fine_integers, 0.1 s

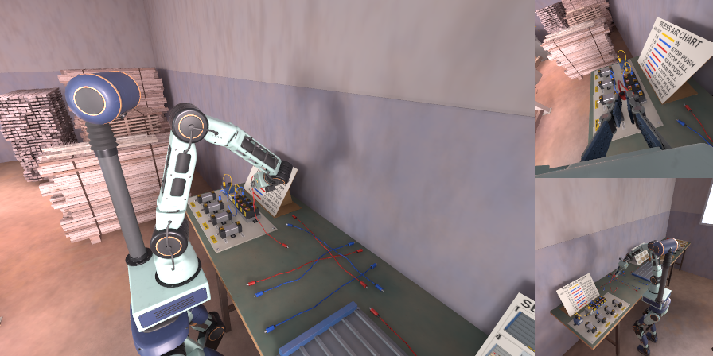R 433 194 311, 6 84 -54, 100 -7 0, 12. Base. Camera -15 -695 818, 45 78 -43, 86 -50 -2
43294,19435,31133,-16838,-15716,-9176,1227,0,0,0

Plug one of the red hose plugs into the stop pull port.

41696,23859,28376,-15880,-15903,-9142,42,-5,-22,1
